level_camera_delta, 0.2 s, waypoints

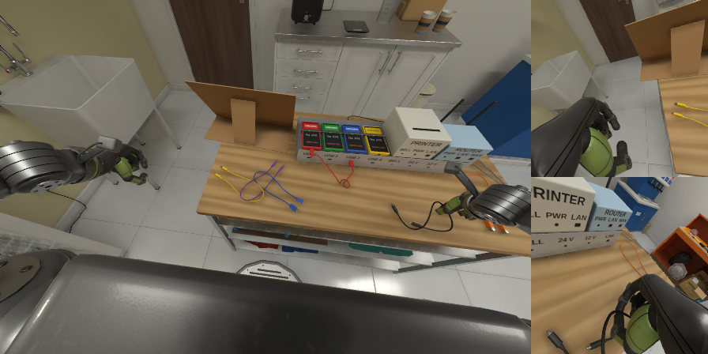R 545 515 216, -5 100 8, 92 1 39, 0, tips 18 38 107, 20 52 108, 6 45 63, -10 43 56, -22 42 51. L -331 407 280, 24 97 7, 31 -1 -95, 9, tips 18 -29 107, 18 -64 108, 6 -43 74, -10 -40 66, -21 -39 60. Base. Head 7 57. Camera 603, 0 84 55, 100 0 0

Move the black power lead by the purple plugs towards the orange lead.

R526529496501508499500t501509495i501490494m500499501r500500500l500500500 L500500500500500500499t500500500i500500500m500500500r500500500l500500499 B500500500
